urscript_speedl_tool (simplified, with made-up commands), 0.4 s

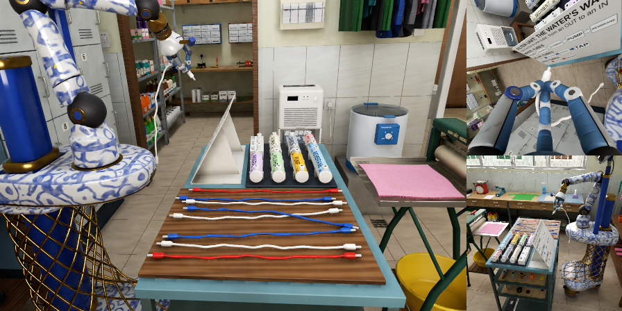R -179 126 1192, 31 78 55, -73 56 -38, 0, tips 0 -8 148, 5 3 147, -8 6 148. Base. Camera 1345, -1 37 93, 100 4 0

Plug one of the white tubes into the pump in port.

speedl(in_tool([0.000, 0.000, 0.000, 0.00, 0.00, 0.00]), a=5)
rq_move(255)
set_thumb([0.000, 0.000, 0.000])
set_index([0.000, 0.000, 0.000])
set_middle([0.000, 0.000, 0.000])
set_base([0.000, 0.027, 0.000])
